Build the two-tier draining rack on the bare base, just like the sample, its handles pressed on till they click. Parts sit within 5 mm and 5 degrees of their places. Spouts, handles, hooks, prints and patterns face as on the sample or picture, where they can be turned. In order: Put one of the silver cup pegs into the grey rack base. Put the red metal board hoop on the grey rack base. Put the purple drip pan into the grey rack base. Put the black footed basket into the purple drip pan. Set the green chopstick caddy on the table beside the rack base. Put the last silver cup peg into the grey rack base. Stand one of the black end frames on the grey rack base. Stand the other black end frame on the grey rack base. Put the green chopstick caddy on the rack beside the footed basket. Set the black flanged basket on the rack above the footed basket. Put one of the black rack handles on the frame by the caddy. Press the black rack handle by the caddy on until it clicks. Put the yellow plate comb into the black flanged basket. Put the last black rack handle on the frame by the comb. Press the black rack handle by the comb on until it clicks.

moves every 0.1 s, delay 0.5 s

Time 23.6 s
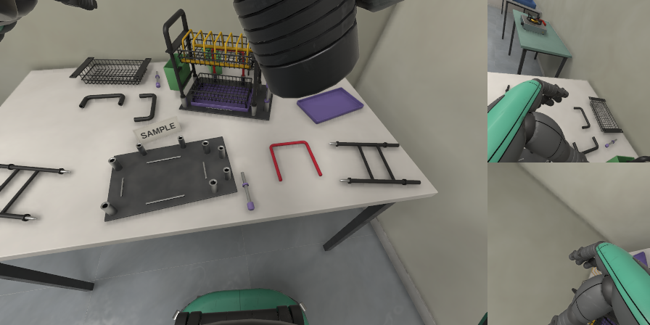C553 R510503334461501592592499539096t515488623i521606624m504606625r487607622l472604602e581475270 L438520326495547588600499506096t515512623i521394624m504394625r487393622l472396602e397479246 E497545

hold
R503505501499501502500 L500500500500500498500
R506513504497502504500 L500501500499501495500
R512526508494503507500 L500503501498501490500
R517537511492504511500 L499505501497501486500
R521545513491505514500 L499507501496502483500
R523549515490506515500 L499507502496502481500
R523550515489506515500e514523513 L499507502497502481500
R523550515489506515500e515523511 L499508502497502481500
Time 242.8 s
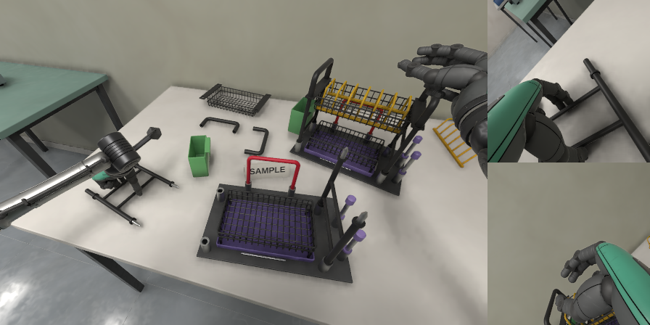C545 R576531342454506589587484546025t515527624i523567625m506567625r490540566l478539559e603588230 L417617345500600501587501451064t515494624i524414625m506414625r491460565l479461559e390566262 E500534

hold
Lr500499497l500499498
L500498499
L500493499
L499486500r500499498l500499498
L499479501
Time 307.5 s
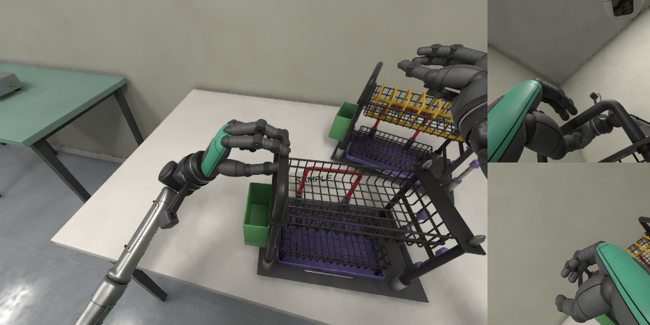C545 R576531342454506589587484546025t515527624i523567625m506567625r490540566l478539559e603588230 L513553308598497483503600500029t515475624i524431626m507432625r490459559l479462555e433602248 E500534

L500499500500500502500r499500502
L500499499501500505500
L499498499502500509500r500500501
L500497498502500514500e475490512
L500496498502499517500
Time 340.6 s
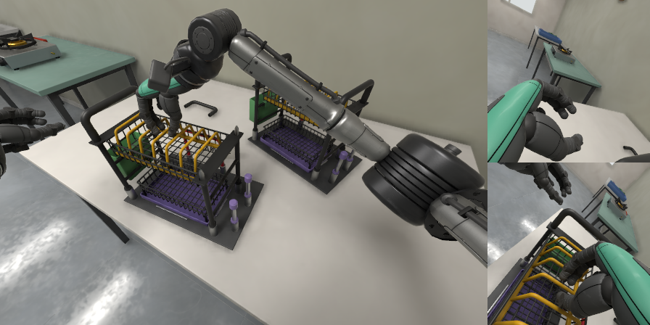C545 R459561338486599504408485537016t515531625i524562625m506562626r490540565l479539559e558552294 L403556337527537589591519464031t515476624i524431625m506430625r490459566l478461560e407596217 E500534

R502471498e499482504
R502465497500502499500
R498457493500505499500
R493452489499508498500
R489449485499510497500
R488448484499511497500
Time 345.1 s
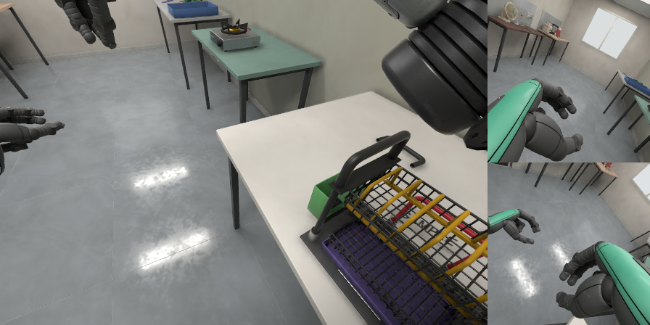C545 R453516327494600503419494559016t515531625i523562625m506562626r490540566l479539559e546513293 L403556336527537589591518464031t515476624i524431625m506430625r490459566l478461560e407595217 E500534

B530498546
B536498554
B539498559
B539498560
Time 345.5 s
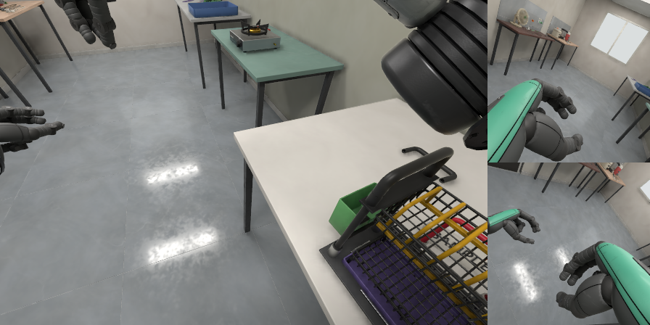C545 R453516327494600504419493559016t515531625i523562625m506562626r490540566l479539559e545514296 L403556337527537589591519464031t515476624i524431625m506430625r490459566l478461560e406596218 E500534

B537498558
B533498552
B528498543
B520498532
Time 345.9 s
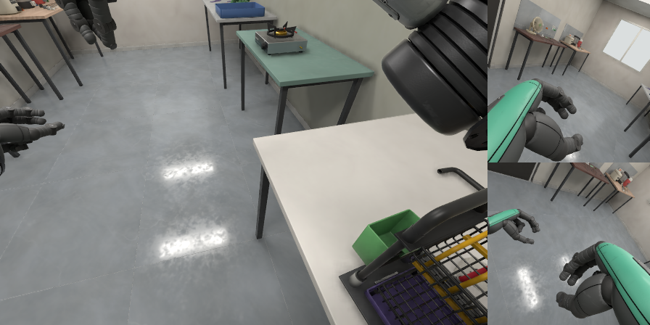C545 R453516327494600503419493559016t515531625i523562625m506562626r490540566l479539559e546514293 L403556336527537589592518464031t515476624i524431625m506430625r490459566l478461560e406595217 E500534

B512499519
hold
hold
hold
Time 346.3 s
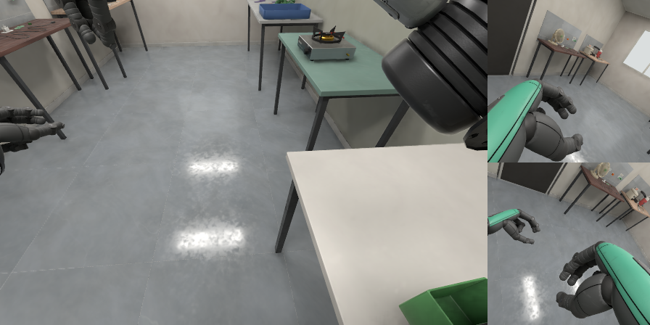C545 R453516327494600503419494559016t515531625i523562625m506562626r490540566l479539559e546513293 L403556336527537589591518464031t515476624i524431625m506430625r490459566l478461560e406595217 E500534

hold
hold
hold
hold
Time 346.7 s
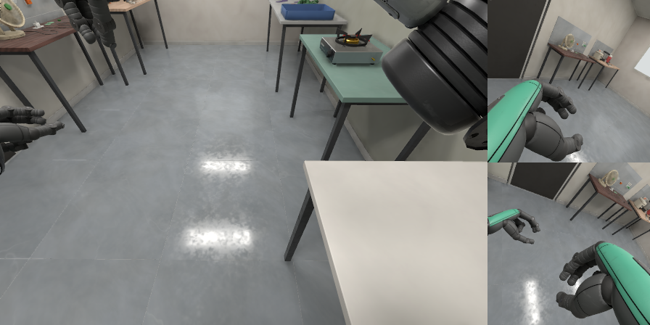C545 R453516327494600503419494559016t515531625i523562625m506562626r490540566l479539559e546513293 L403556336527537589591518464031t515476624i524431625m506430625r490459566l478461560e406595217 E500534

hold
hold
R500495499e497500499 L500495500e510503504
R500488498e494497498 L500488499e521502509
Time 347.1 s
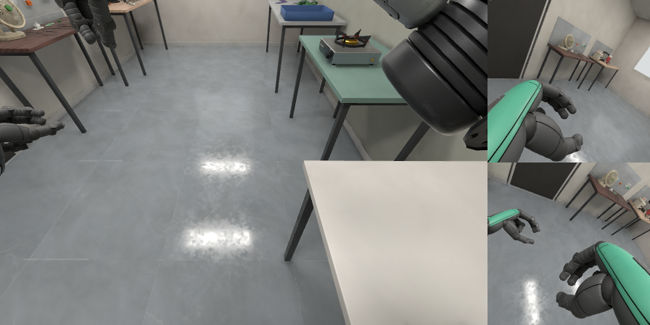C545 R453516327494600503419493559016t515531625i523562625m506562626r490540566l479539559e546513293 L403556336527537589591519464031t515476624i524431625m506430625r490459566l478461560e406595217 E500534

R500479497501500500500e492491495 L500479499501500500500e528496511
R500474497e491485493 L501474498e528490512
R500469498e489481492 L501469498e526486515
R500473500e492481492 L500473499e521483511
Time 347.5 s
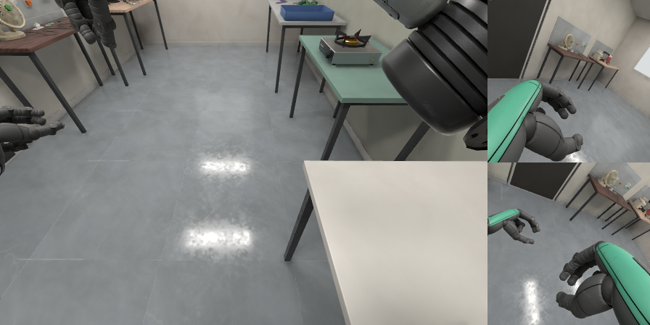C545 R453516327494600503419493559016t515531625i523562625m506562626r490540566l479539559e546514293 L403556337527537589591519464031t515476624i524431625m506430625r490459566l478461560e408596218 E500534

R500477501e494482493 L500478501e517481506
R500479501e495482493 L500479501e516480505
R500478500e495482493 L500478500e516480505
R500479500e496481494 L500479500e515479504
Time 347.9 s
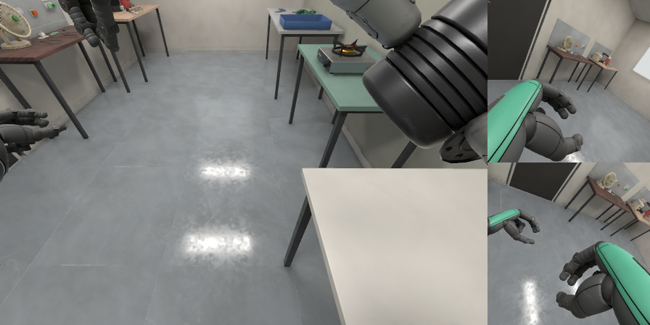C543 R453516330494600504419493559016t515531625i523562625m506562626r490540566l479539559e542516294 L403555340527536589592519464031t515476624i524431625m506430625r490459566l478461560e418601227 E500534

R500479500e496482494 L500480500e515479503
R500479501e495482494 L500479500e515479505
R500479501e495482494 L500479500e516479506
R500482502e495485495 L500481501e518479505
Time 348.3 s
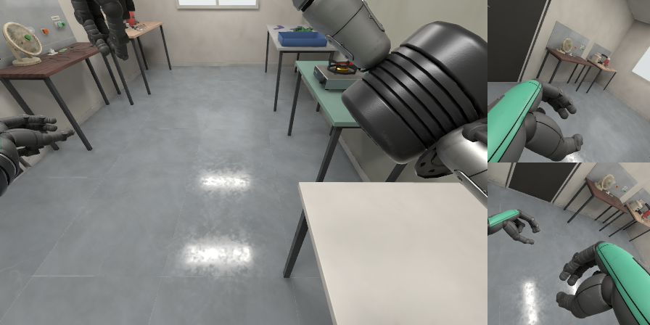C541 R453517335494600504419493559016t515531625i523562625m506562626r490540566l479539559e539519296 L403556344528536589591519464031t515476624i524431625m506430625r490459566l478461560e425604234 E500534

R500486501e496489496 L500486501e520479501
R500494501e496497497 Le518487502
L500500500499500500500
hold
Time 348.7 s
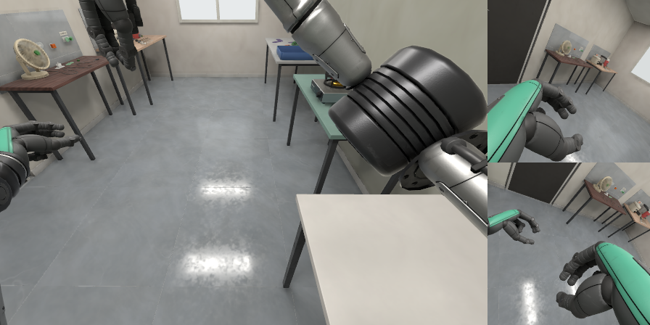C539 R453518338494600504419493558016t515531625i523562625m506562626r490540566l479539559e538523297 L403558347527536589592519464031t515476624i524431625m506430625r490459566l478461560e429607238 E500534

R500498501
hold
hold
E495500
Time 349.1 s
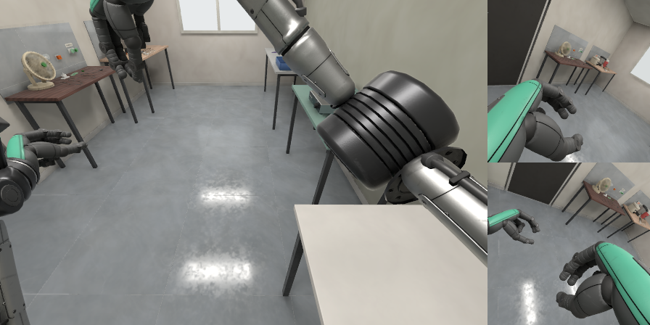C537 R453522341494600504419493559016t515531625i523562625m506562626r490540566l479539559e536528299 L403562351527536589592519464031t515476624i524431625m506430625r490459566l478461560e438608242 E500534

E478501
E449502
E414503
E382505
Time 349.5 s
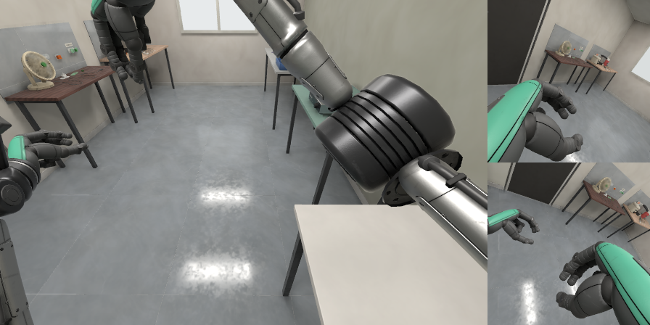C538 R453522341494600504419493559016t515531625i523562625m506562626r490540566l479539559e536527298 L403561350527537589592518464031t515476624i524431625m506430625r490459566l478461560e437608242 E500534

E358506
E346506
E346506
E358506
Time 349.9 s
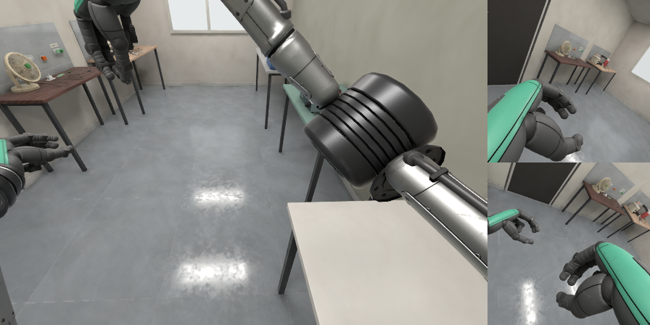C538 R441521336494600503413493550016t515531625i523562625m506562626r490540566l479539559e528527302 L390561339518537591595518474031t515476624i524431625m506430625r490459566l478461560e436608236 E494535

E382505
E415504
hold
hold
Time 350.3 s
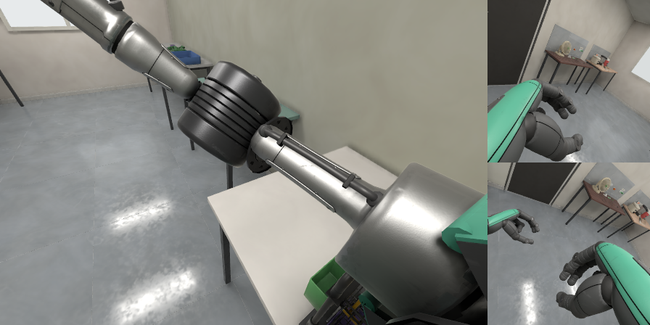C538 R392521288493600499400493495016t515531625i523562625m506562626r490540566l479539559e484527306 L348561264466537587594518529031t515476624i524431625m506430625r490459566l478461560e442608201 E461536

hold
hold
hold
hold
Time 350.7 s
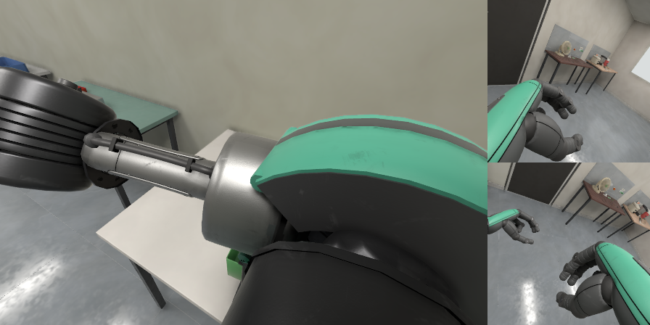C538 R377521236494600497412493453016t515531625i523562625m506562626r490540566l479539559e452527291 L347561194432537563572518567031t515476624i524431625m506430625r490459566l478461560e459608179 E436537

hold
R504503510500502500500t500497500i500504500m500504500e501504512
R508507521501505501500t500493500i500508500m500508500e503505527
R513512538501508501500e508506546
R517515549502510502500e514505556
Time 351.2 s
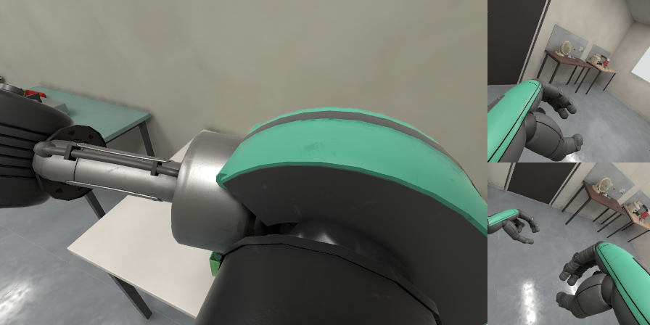C538 R377521226495600496416493446016t515531625i523562625m506562626r490540566l479539559e447527287 L350561183427537558567518572031t515476624i524431625m506430625r490459566l478461560e463608176 E431537

R519517556502512502500e519509557
R520517556502513502500e522512552
R520516555502513501500
R520516554503512501500
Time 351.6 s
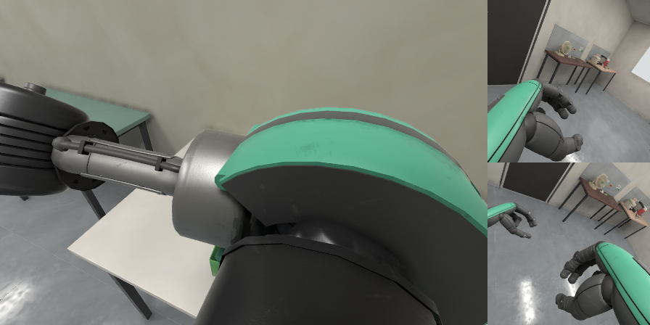C538 R380524234493600498413493451028t515526625i523568625m506569626r490540566l479539559e449529298 L350561183427537558567518572031t515476624i524431625m506430625r490459566l478461560e464608176 E431537

R520515554502512501500
R521515555502513501500
R522514556502513500500
R522514555502513499500
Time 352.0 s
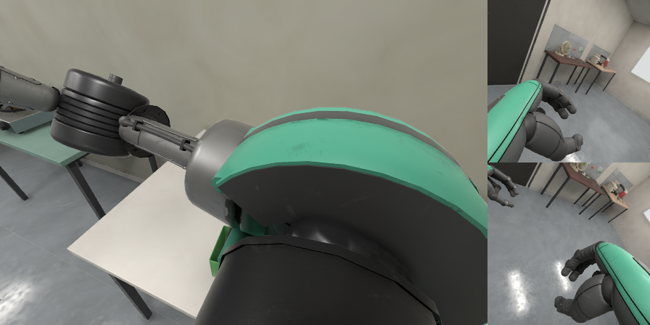C538 R387530256489599502406491467030t515524625i523570625m506570626r490540566l479539559e457533319 L350561182427537558567518572031t515476624i524431625m506430625r490459566l478461560e463608175 E431537

R522514554502513499500
R523514553501513499500e540507527
R524514553501513498500
R525514553500514497500
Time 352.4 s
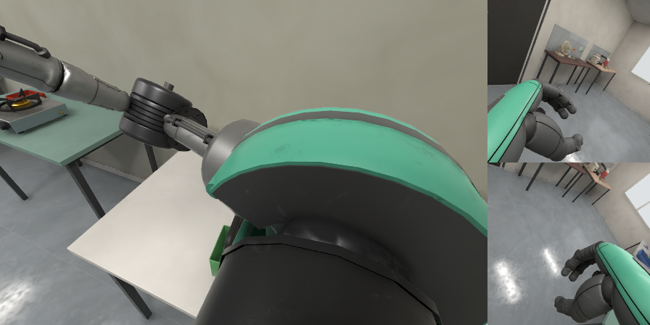C538 R396536278488599506402489484030t515524625i523570625m506570626r490540566l479539559e470540333 L350561182427537558567518572031t515476624i524431625m506430625r490459566l478461560e463608175 E431537

R525516552499514496500
R525516552498514496500
R525518551498514495500
R526520551497515494500
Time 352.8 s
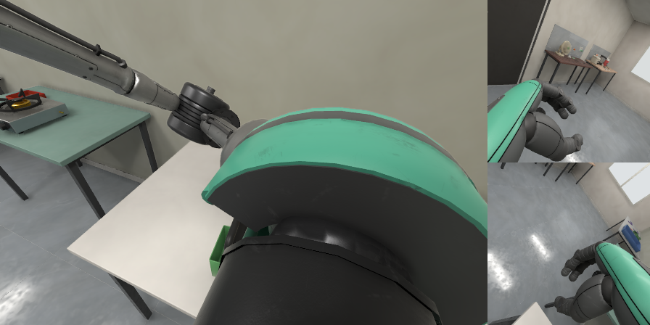C538 R404542298490599509400490499030t515524625i523570625m506570626r490540566l479539559e481543342 L350561182427537558567518572031t515476624i524431625m506430625r490459566l478461560e463608176 E431537

R526522549496516493500
R526524549495517493500
R525527548494517493500
R525529547494517493500
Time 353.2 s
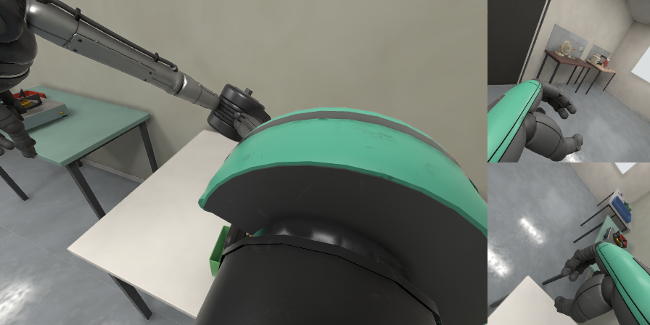C538 R416549322498600508402496521030t515524625i523570625m506570626r490540566l479539559e503546351 L350561183427537558567518572031t515476624i524431625m506430625r490459566l478461560e464608176 E431537

R525530546494517493500
R526531545494518494500
R526533544494519494500
R526535543495519494500
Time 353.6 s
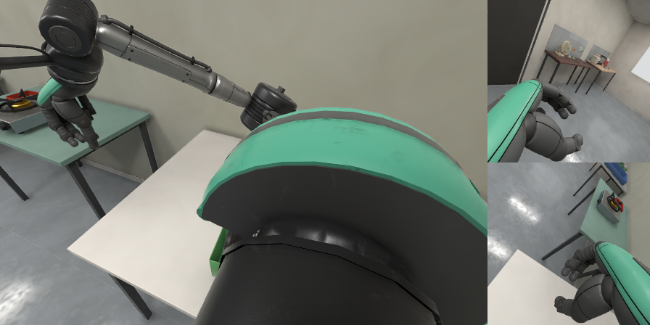C538 R427560341508600500410507543030t515524625i523570625m506570626r490540566l479539559e520544353 L350561183427537558567518572031t515476624i524431625m506430625r490459566l478461560e463608176 E431537

R526535543495518494500
R527535542496518494500
R527535541497519494500
R528536540498519495500
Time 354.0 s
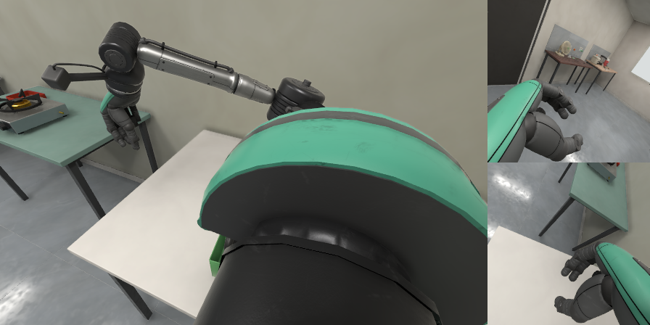C538 R436571357515598490422518560030t515524625i523570625m506570626r490540566l479539559e529542352 L350561182427537558567518572031t515476624i524431625m506430625r490459566l478461560e464608176 E431537

R530536540498518495500
R531535539499518496500
R532535537501518496500
R533534537502518496500
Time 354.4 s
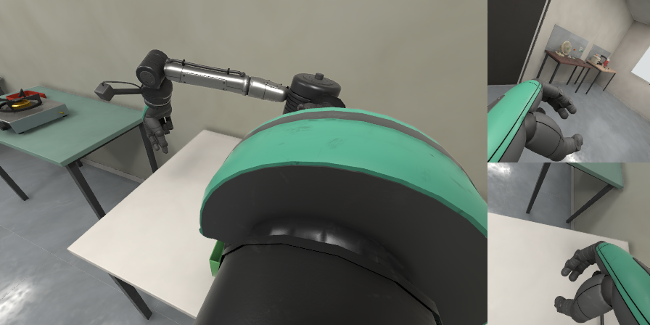C538 R447585374519596478442529576030t515524625i523570625m506570626r490540566l479539559e537538351 L350561183427537558567518572031t515476624i524431625m506430625r490459566l478461560e464608176 E431537

R535533536503518497500
R536532535505518498500
R539532534506518499500
R540531533507517499500
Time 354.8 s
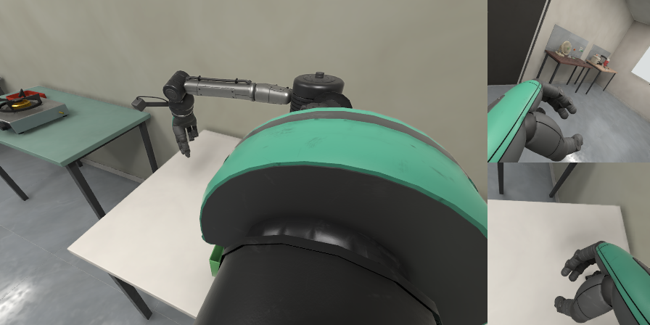C538 R460600390518594470466535587030t515524625i523570625m506570626r490540566l479539559e539538351 L350561183427537558567518572031t515476624i524431625m506430625r490459566l478461560e463608176 E431537

R541529532508517500500
R542529530510517500500
R543528529511517501500
R545527529511516502500
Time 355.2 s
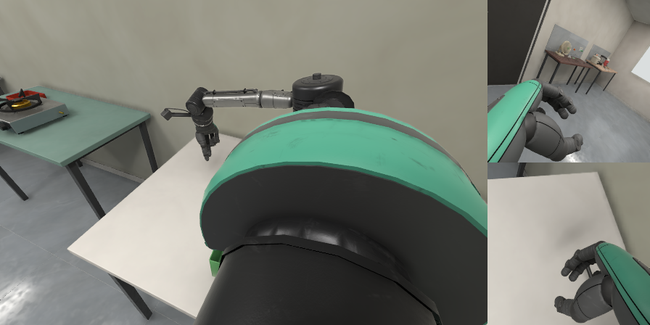C538 R474614404515594470491532594030t515524625i523570625m506570626r490540566l479539559e540538350 L350561183427537558567518572031t515476624i524431625m506430625r490459566l478461560e464608176 E431537

R546526528512516503500
R545525527512515503500
R536520521510512502500
R525514515507508501500
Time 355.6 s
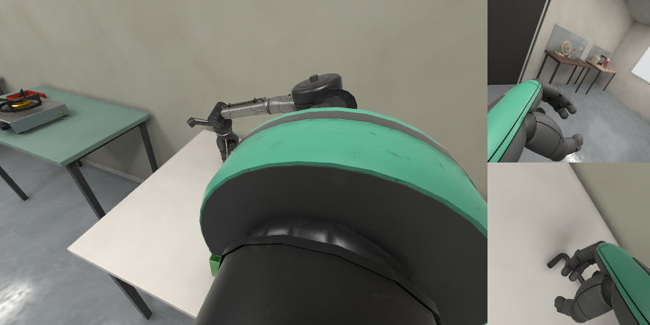C538 R493628419508598479517519597030t515524625i523570625m506570626r490540566l479539559e541538350 L350561183427537558567518572031t515476624i524431625m506430625r490459566l478461560e464608176 E431537

R512507507504504501500
hold
hold
hold
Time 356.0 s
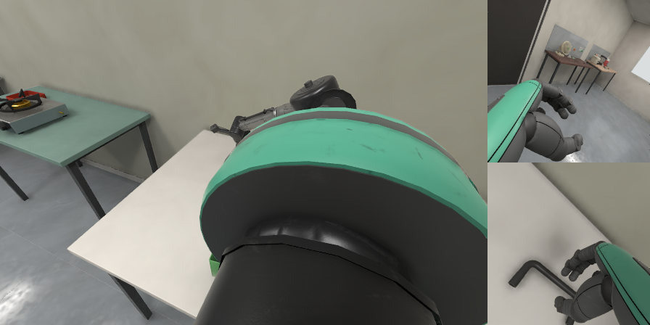C538 R511638430501600493537506593030t515524625i523570625m506570626r490540566l479539559e541541350 L350561182427537558567518572031t515476624i524431625m506430625r490459566l478461560e463608176 E431537

hold
hold
hold
R499500501
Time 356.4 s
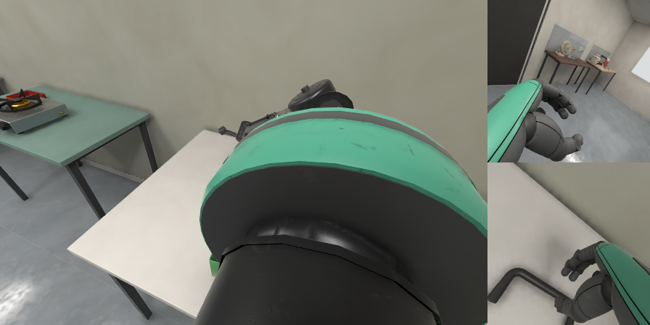C538 R514640432500600497540503592030t515524625i523570625m506570626r490540566l479539559e541542350 L350561182427537558567518572031t515476624i524431625m506430625r490459566l478461560e463608176 E431537

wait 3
R500507502501501500500
R499515504502501501500
R499522504502501501500
R500522503
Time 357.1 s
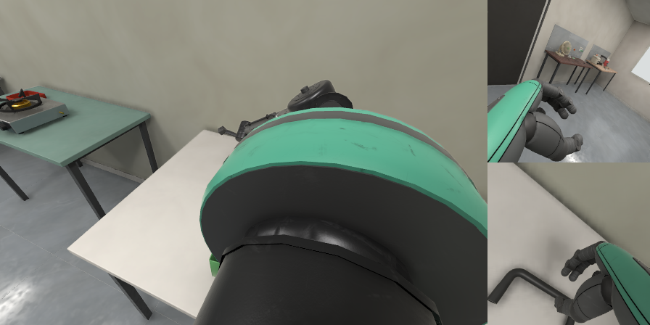C538 R513640432500600497540503592030t515524625i523570625m506570626r490540566l479539559e541542350 L350561183427537558567518572031t515476624i524431625m506430625r490459566l478461560e463608176 E431537

R499520501
R499516501
R500514500
R500513500
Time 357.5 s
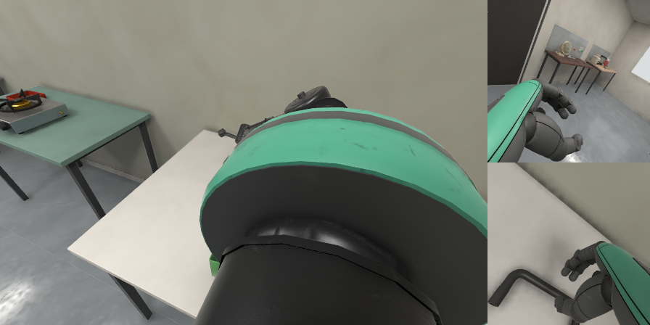C538 R513645433499600498541502591030t515524625i523570625m506570626r490540566l479539559e539547350 L350561183427537558567518572031t515476624i524431625m506430625r490459566l478461560e463608176 E431537

R500508499
hold
hold
hold
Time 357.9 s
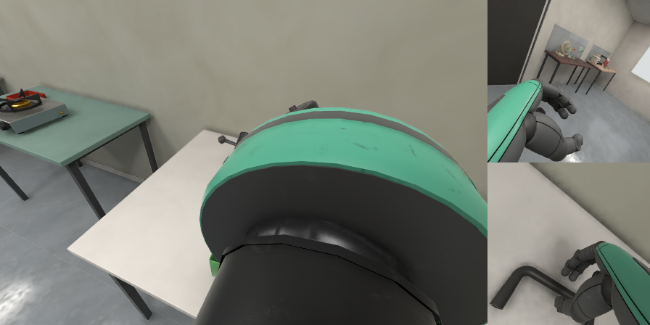C538 R513652433499600499541501591030t515524625i523570625m506570626r490540566l479539559e536554349 L350561183427537558567518572031t515476624i524431625m506430625r490459566l478461560e463608176 E431537

Rt500507500i500495500m500494500
R500501500
Rt500507500i500495500m500494500
Rt500506500i500495500m500494500
